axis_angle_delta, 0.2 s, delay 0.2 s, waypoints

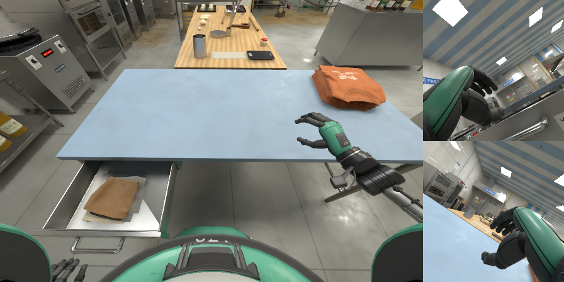R 441 -312 964, 72 32 -62, 59 18 78, 49, tips 15 15 124, 21 79 126, 4 79 126, -12 80 122, -28 82 109. L 70 370 814, 96 -6 -28, -28 2 -96, 36, tips 15 -21 124, 21 -72 125, 4 -73 125, -13 -73 121, -27 -75 109. Base. Head 0 48. Camera 113 0 1335, 61 0 -79, 0 -100 0

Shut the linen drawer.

right position: 0.0 0.0 -0.1; gripper: 4.9; thumb: 0.0 0.0 0.0; index: 0.0 0.0 0.0; middle: 0.0 -0.1 0.0; ring: 0.0 -0.1 0.0; little: 0.1 -0.1 0.0
left position: -1.2 0.4 -1.9; rotation: -0.12 0.86 0.49 4.1; gripper: 3.6; thumb: 0.0 0.0 0.0; index: 0.0 0.0 0.0; middle: 0.0 0.0 0.0; ring: 0.0 0.0 0.0; little: 0.0 0.1 0.0
base: -0.1 0.0 0.0
head: -0.5 -0.3
